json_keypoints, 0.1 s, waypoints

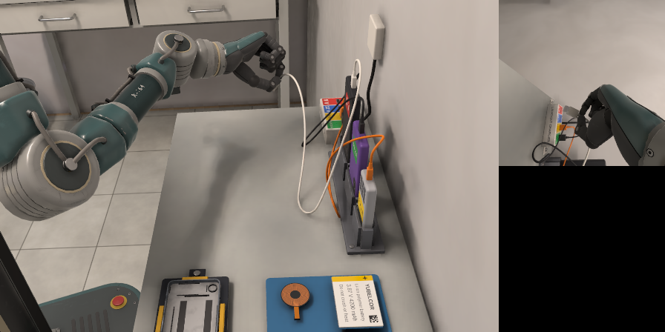R 567 -95 108, 72 -38 -58, 63 71 31, 0, tips 17 38 107, 19 52 108, 7 44 70, -10 41 62, -22 39 56. Base. Camera 253 -896 597, 22 75 -63, 94 -33 -6
{"arm": {"points": [480.3, -49.5, 177.7, 560.4, -102.6, 105.2, 573.0, -88.3, 111.3], "thumb": [17.5, 37.7, 106.7], "index": [19.3, 51.6, 108.0], "middle": [6.8, 43.6, 69.7], "ring": [-9.9, 41.3, 61.7], "little": [-21.6, 39.5, 55.9]}, "base": [0.0, 0.0, 0.000]}

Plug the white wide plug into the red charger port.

{"arm": {"points": [517.9, -45.8, 162.2, 614.4, -103.9, 119.3, 624.4, -86.7, 123.6], "thumb": [17.6, 42.5, 104.2], "index": [20.1, 47.3, 105.2], "middle": [6.8, 43.7, 70.2], "ring": [-9.9, 41.3, 61.8], "little": [-21.3, 39.4, 56.0]}, "base": [0.0, -0.1, -0.001]}
